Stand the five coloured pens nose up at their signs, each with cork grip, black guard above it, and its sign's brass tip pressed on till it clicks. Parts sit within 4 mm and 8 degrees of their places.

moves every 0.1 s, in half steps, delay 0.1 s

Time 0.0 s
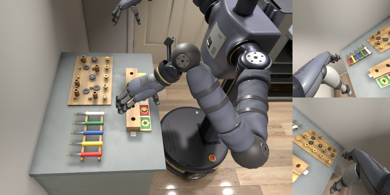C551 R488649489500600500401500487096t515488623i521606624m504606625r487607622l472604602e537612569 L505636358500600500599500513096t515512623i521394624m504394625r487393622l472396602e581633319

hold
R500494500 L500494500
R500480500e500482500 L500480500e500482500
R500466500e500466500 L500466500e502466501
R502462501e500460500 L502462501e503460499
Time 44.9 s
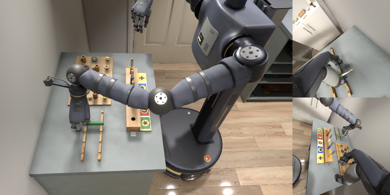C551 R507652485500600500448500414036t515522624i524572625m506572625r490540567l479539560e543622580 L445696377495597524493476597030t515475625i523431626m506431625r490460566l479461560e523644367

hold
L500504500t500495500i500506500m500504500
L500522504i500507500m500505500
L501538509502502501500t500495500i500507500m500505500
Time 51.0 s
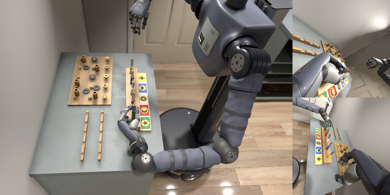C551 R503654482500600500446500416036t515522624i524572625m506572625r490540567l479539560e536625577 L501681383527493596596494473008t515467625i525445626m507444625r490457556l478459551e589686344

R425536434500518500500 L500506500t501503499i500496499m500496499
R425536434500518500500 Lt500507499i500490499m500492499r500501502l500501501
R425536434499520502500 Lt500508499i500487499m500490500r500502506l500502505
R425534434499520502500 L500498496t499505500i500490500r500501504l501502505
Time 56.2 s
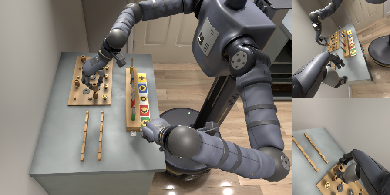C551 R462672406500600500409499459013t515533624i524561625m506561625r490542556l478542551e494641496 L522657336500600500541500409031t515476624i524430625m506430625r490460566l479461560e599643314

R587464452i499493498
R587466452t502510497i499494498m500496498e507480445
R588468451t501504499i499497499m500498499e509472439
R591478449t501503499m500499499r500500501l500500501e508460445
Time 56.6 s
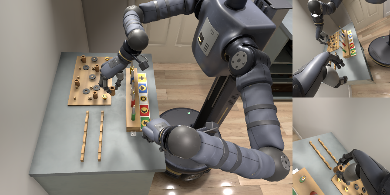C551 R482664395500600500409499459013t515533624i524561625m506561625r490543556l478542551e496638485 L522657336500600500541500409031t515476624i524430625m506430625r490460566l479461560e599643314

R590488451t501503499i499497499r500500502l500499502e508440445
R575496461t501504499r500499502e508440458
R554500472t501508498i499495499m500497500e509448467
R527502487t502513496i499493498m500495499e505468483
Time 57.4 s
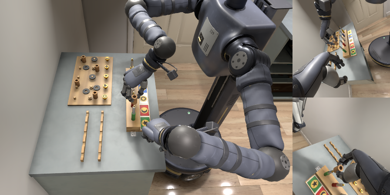C551 R502662385500600500409500459013t515533624i524562625m506561625r490543557l478542552e498622471 L522657336500600500541500409031t515476624i524430625m506430625r490460566l479461560e599643314

Rt501508498i499494498
R500506500t502515495i498490497m500493497
R499518502t503524490i497486495m499489495
R499526502498500499500t503526490i497486495m499489495e497502507
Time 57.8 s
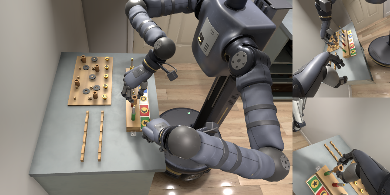C551 R502663384500600500409500459013t515533624i524561625m506561625r490543556l478542551e498623471 L522657335500600500541500409031t515476624i524430625m506430625r490460566l479461560e599643314

R500528500i497485495m499488495e497494507
R500524500i497485494m500488495e498500506
R500522500e499506502
R499520502
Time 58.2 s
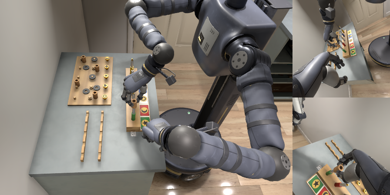C551 R502669385500600499409500459011t515534624i524561625m505560625r490543556l478542551e498623472 L522657336500600500541500409031t515476624i524430625m506430625r490460566l479461560e599643314

R499524502
R501532503
R502540501e503534499
R500544500e503540503
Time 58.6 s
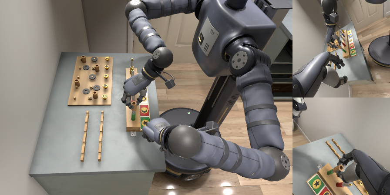C551 R502674385500600499409499459011t515534624i524561625m505560625r490543556l478542551e498625473 L523657336500600499541500409031t515476624i524430625m506430625r490460566l479461560e599643314

R500542500e504530501
R499536502e502518501
R501530503
R500520500
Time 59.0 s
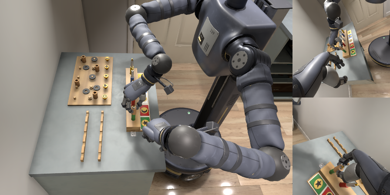C551 R502680385500600499409499459011t515534624i524561625m505560625r490543556l478542551e498631473 L523657336500600499541500409031t515476624i524430625m506430625r490460566l479461560e599643314

hold
hold
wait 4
R499508502t503517494i498490497m500493497
R499500502t501504499i500498499m500498499
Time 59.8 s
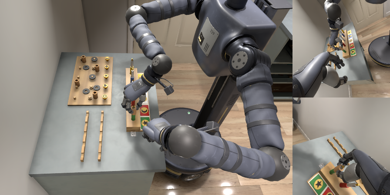C551 R502681384500600498409499459011t515534624i524561625m505560625r490543556l478542551e498631472 L523657336500600499541500409031t515476624i524430625m506430625r490460566l479461560e599643314

R500500500t500499500i500501500m500501500
Rt500498500i500502500m500503500
Rt500497500i500503500m500504500
R501496503t500494500i500505500m500505500r500500501l500500501
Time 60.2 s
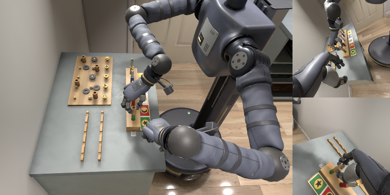C551 R502680385500600499409500459016t515531624i524563625m505562625r490543556l478542551e498631472 L522657336500600500541500409031t515476624i524430625m506430625r490460566l479461560e599643314

R499474502t500490500i499510500m500510500r500499502l501498503
R497450501i499507500m501508500r500498506l501497504
R487444510r500499504l500499504
R470448523l500500503
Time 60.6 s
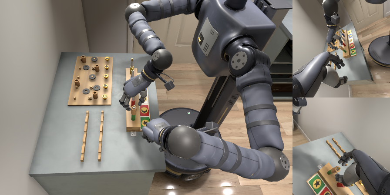C551 R501673385500600499409500459035t515522624i524572625m506572625r490541560l478539555e498629473 L522657335500600500541500409031t515476624i524430625m506430625r490460566l479461560e599643314

R443470542r500500502l500500503e481476548
R422494558
R414508565r500500502
R414514565r500500502l501500501
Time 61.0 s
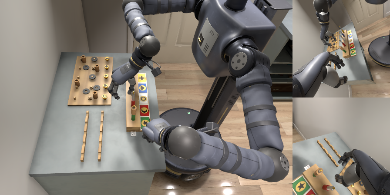C551 R488668395500600499409500459036t515521624i524572625m506572625r490541563l478539558e494625483 L522657336500600500541500409031t515476624i524430625m506430625r490460566l479461560e599644314

R415522564r500500502l501500501
R416528562499500502500
R417530560r500499501l500500501e498512559
R417532560r500499501e500508554
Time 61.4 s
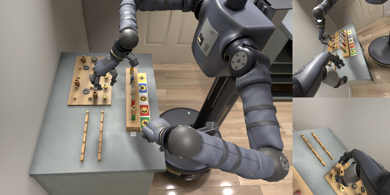C551 R469673409500600499409499459036t515521624i524572625m506572625r490541565l479539559e492628499 L522657336500600500541500409031t515476624i524430625m506430625r490460566l479461560e599643314

R416532562e502508550
R418532562502500501500
R417530560
R417532558
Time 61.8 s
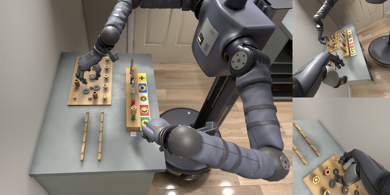C551 R450681422500600500409500459036t515521624i524572625m506572625r490540566l479539560e492630511 L522657336500600500541500409031t515476624i524430625m506430625r490460566l479461560e599643314

R419536559
R425540555
R448546540
R472546521
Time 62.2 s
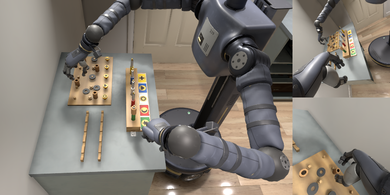C551 R433689435500600500409500459036t515521624i524572625m506572625r490540566l479539560e493634516 L522657336500600500541500409031t515476624i524430625m506430625r490460566l479461560e599643314

R490530509
hold
R500500500
hold
R500504500t500503500i500497500m500497500
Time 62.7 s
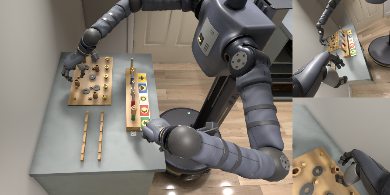C551 R430694436500600500409500459036t515521624i524572625m506572625r490540566l479539560e494638516 L522657336500600500541500409031t515476624i524430625m506430625r490460566l479461560e599643314

R503516499t500511500i500489500m500489500e498498495
R503528499t500511500e500508494
R501524498t501505499i500499499m500498499e500508494
R501516498501500498500t500500501i500498500m500498500e503510497
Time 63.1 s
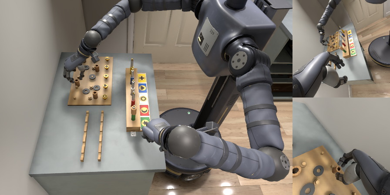C551 R431697436500600500409500459019t515529624i524563625m506564625r490540566l479539560e494638516 L522657336500600500541500409031t515476624i524430625m506430625r490460566l479461560e599643314

R500506500t500503499i500498500m500498500e501504498
Rt501513496i499492498m500492498r500500498l500500498
Rt502523492i498488497m500489496r500500497l501500497
Rt502522492i498488496m499489495
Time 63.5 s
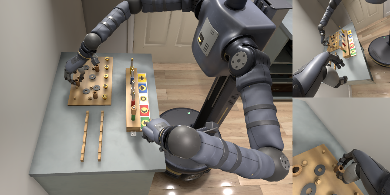C551 R431700436500600500409500459015t515532624i524562625m506562625r490540565l478539559e494639515 L522657336500600500541500409031t515476624i524430625m506430625r490460566l479461560e599643314

Rm499489495r500500497l501501497
Ri498488496r500500497
Rl500500498
R500496500r500500497l500500498
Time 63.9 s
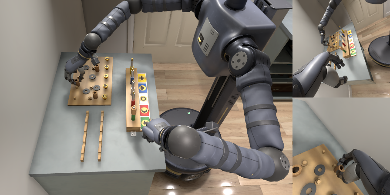C551 R431700436500600500409500459012t515534623i524561625m505561624r490540561l479540555e494639515 L522657336500600500541500409031t515476624i524430625m506430625r490460566l479461560e599643314

R500474500t501518493i498489496m500490496l500500498
R503450499t501517494i498490496m501491496r500501497l500501498
R516428493t501516495l500501498
R534416483t501515495i498491497m500492497
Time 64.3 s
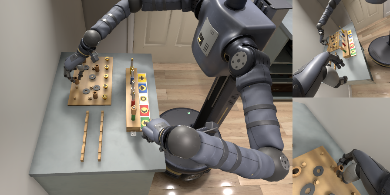C551 R431694436500600500409500459012t515534623i524561625m505561624r491540558l479540553e494637516 L522657336500600500541500409031t515476624i524430625m506430625r490460566l479461560e599643314

R558426471t501515495m500492497r499501499l500501499e497466507
R579450462t501514495i498492498m500493497l500501499e496472499
R587462459r499501499e497478492
R589464458t501513496r500502499e496482483
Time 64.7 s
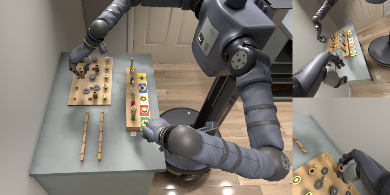C551 R443679430500600500409500459012t515533624i524561625m506561625r490541557l478542551e493630517 L522657336500600500541500409031t515476624i524430625m506430625r490460566l479461560e599643314

R588462455t501512496i499492497e495482474
R588462455i499493497m500494497e495484468
R590464456t500511496e496484462
R590464456t501512496e496482455
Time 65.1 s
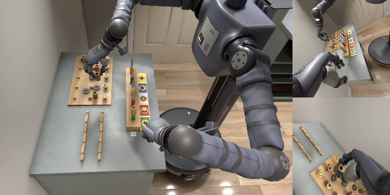C551 R463671421500600500409500459012t515533624i524560625m506561624r490543556l478542551e492626512 L522657336500600500541500409031t515476624i524430625m506430625r490460566l479461560e599643314

R588466455t501516495i498492497m500492497e497476447 L500500500
R588472455t502520493i498490497m500490496
R591480454t502521492
R590490456i497489496
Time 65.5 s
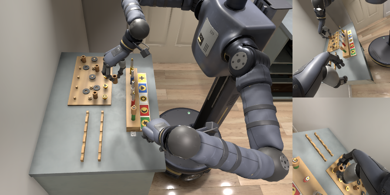C551 R483664411500600500409500459012t515533623i524560625m506561625r490543556l478542551e491622501 L522657336500600500541500409031t515476624i524430625m506430625r490460566l479461560e599643314

R577498463t502518493i497490496
R556500472t501515495m499490496
R529502486501498498500t501514495i498491497m500492496
Rt501514496i498492497m500492496
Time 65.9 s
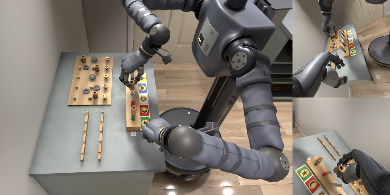C551 R499662402500600500409500459012t515534623i524560625m506561625r490543556l478542551e493621488 L523657335500600500541500409031t515476624i524430625m506430625r490460566l479461560e599643314

Rt501513496
hold
R500500500t502517494i499491497m500492496
R502510501500502506500t502523491i498489496m500489495
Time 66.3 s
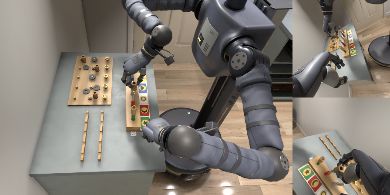C551 R501663402501600500409501458013t515533624i523560624m506560624r490543556l478542551e493621487 L522657336500600500541500409031t515476624i524430625m506430625r490460566l479461560e599643314

R501520503498502512500t502524491i498488496
R501526503499500508500m499488495e500502500
R500526500t503523491m499488494
R500522500
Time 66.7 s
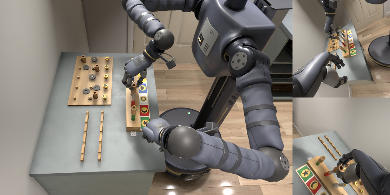C551 R500666402495600500409496459011t515534623i524560625m506561625r490543556l478542551e493622487 L522657335500600500541500409031t515476624i524430625m506430625r490460566l479461560e599643314

R502522501i497488495m500487494
R502524501
R502526501
R499534502
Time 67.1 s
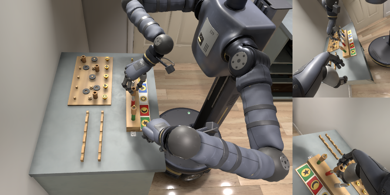C551 R501671402495600500409495459011t515534623i524560625m505560624r490543556l478542551e493624487 L522657335500600500541500409031t515476624i524430625m506430625r490460566l479461560e599643314

R499542502
R499542502
R497538501
R499530502
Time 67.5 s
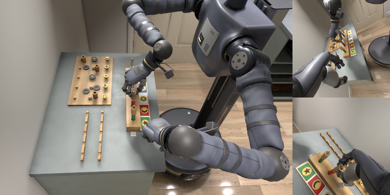C551 R501678402495600500409495459011t515534623i524560625m505560624r490543556l478542551e493628487 L523657336500600500541500409031t515476624i524430625m506430625r490460566l479461560e599643314

R500522500
R499518502
R499516502
hold
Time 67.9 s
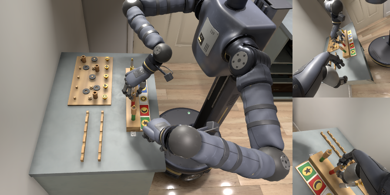C551 R501680402494600499409495459011t515534623i524559624m505560624r490543556l478542551e494630487 L523657336500600499541500409031t515476624i524430625m506430625r490460566l479461560e599643314

hold
R499508502t501512496i498494498m500494497
R499502502t500501500i500500501m500499500
R499500502t500499500i500501500m500501500
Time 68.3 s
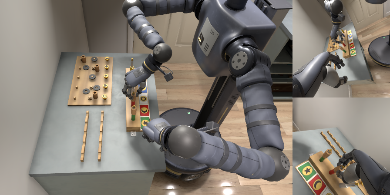C551 R501680402495600499409495459012t515533623i524560625m505560624r490543556l478542551e494630487 L523657336500600500541500409031t515476624i524430625m506430625r490460566l479461560e599643314

Rt500498500i500502500m500503500
Rt500497500i500503499m500504500
R500498500t500492500i500508500m500509500r500499502l500499501
R500476500t500491500i500510500m501509500r500496503l500500503e497478501
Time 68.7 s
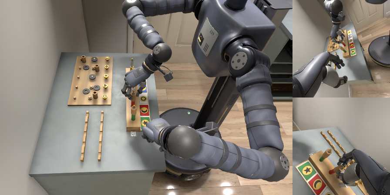C551 R501680402495600500409496459019t515530624i524563625m505564624r490543556l478542551e494630487 L522657336500600500541500409031t515476624i524430625m506430625r490460566l479461560e599643314

R497454501m501506501r500499505l500499503
R492444510500498500500r500499504l501498506
R482446523m501501501r500501505
R464464548500496500500t500499501i499500501l500500503
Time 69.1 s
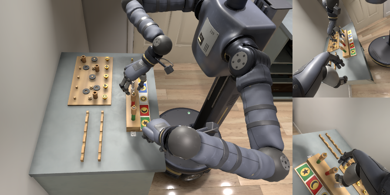C551 R499671403495600500409496458035t515522624i524572625m506572625r490541561l478540556e493625488 L523657335500600500541500409031t515476624i524430625m506430625r490460566l479461560e599643314

R447488570501494498500r500500503l500500502
R437502579501494498500e496500604
R437506579499494497500r500500502e504498600
R440512577499494497500r500499501
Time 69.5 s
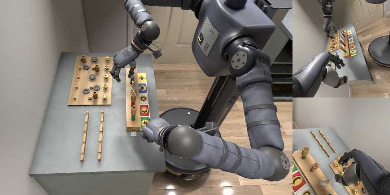C551 R487668418496600500411496455036t515521625i523572626m506572625r490541565l478540559e491623506 L522657336500600500541500409031t515476624i524430625m506430625r490460566l479461560e599643314

R440520577501494498500
R438528577501494498500
R439534575501494498500
R441536574501494498500e527514573
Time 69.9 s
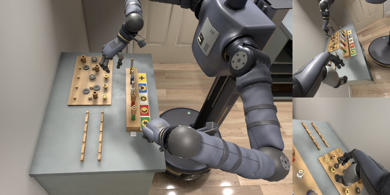C551 R474673435498600500413498451036t515521625i523572626m506572625r490540566l478539559e495625527 L522657335500600500541500409031t515476624i524430625m506430625r490460566l479461560e599643314

R441536574500494500500e528508565
R441538574500496500500e529508558
R441540574501496498500
R445544571501494498500
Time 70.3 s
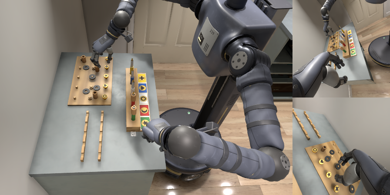C551 R461681452499600500415499447036t515521625i523572626m506572625r490540566l478540559e501628542 L522657336500600500541500409031t515476624i524430625m506430625r490460566l479461560e599643314

R449548564
R464550544500498500500
R482546523500498500500
R495528509
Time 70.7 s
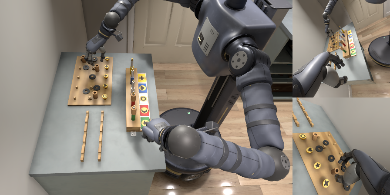C551 R451692464500600500417500444036t515521625i523572626m506572625r490540566l478540559e506632549 L522657336500600500541500409031t515476624i524430625m506430625r490460566l479461560e599643314

hold
R500500500
hold
R500502500t500505500i500495500m500495500
R500514500t500509500i500491500m500491500
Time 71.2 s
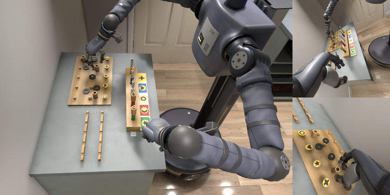C551 R451694464500600500417500444036t515521625i523572626m506572625r490540566l478540559e506633550 L522657336500600500541500409031t515476624i524430625m506430625r490460566l479461560e599643314

R500526500t501508499i500495499m500496499
R500524500t500503500i500496500m500497500
R501516498t500504500i500496500m500495500
Rm500496500
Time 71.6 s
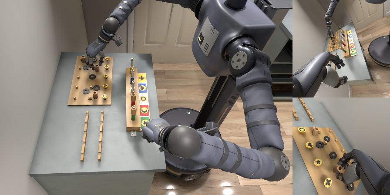C551 R451699464500600500417500444021t515529624i523565626m506565625r490540566l478540559e506635549 L522657336500600500541500409031t515476624i524430625m506430625r490460566l479461560e599643314

Rt500505499i500496499m500497499
Rt501515495i499493497m499494497r500501498l501500498
Rt502522492i498489496m499490496r500500497
R499500502t502519493i498490497m500491496r500500497l501500497
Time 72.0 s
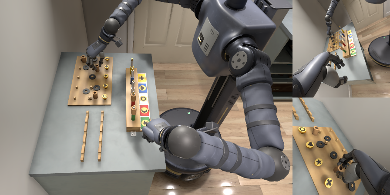C551 R451700464500600500417500444013t515533624i524561625m506562625r490540564l479540558e506636549 L522657336500600500541500409031t515476624i524430625m506430625r490460566l479461560e599643314

Rt503520492i498489496m500491496r500500497
Rt503519493i498488496r500500497l500500498
R500494500t502518493r500500497l500500498
R500474500t502517494i498489496m500492496r500500497l500500498e499482504
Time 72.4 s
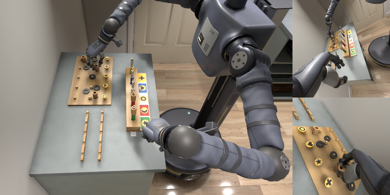C551 R451700464500600500417500444012t515534623i524562625m506561624r490540561l479540555e506636549 L522657336500600500541500409031t515476624i524430625m506430625r490460566l479461560e599643314

R503450499t502516495m500493497l500501498e498470506
R513424488t502515495r500501498l500501498
R527412476t501514495i498490497l500501498
R546422458i498491497m500494497r500501498
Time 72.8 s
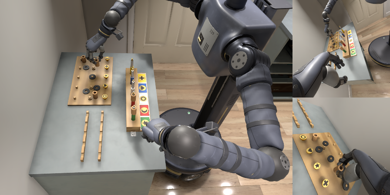C551 R453687462500600500417500444012t515534624i524561625m506561624r490541558l479541553e506630550 L522657336500600500541500409031t515476624i524430625m506430625r490460566l479461560e599643314

R563440443t501513496m500495498l500501499
R568450434r499501499l500501499e477480465
R568452434e475476460
R570454435t502514495r499502499e473474453
